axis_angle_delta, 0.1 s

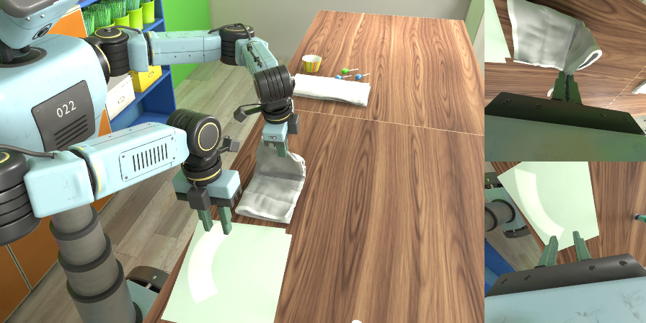R 456 -11 158, 14 2 -99, 99 10 14, 30. L 467 293 143, 4 27 -96, -17 95 26, 4. Camera 757 -472 718, -37 71 -60, 89 45 -2

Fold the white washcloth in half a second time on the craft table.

right position: 0.0 0.0 0.0
left position: 0.4 -3.1 -1.7; rotation: 0.97 0.17 0.18 2.7; gripper: 0.0
